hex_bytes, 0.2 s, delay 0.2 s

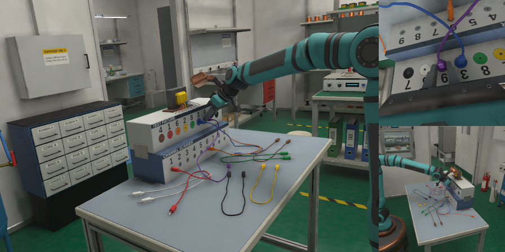R 58 308 1270, -54 74 39, -59 0 -81, 24. Camera 481, -2 26 97, 100 9 0

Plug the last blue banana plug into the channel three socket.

86B7D06B875386A71CC92
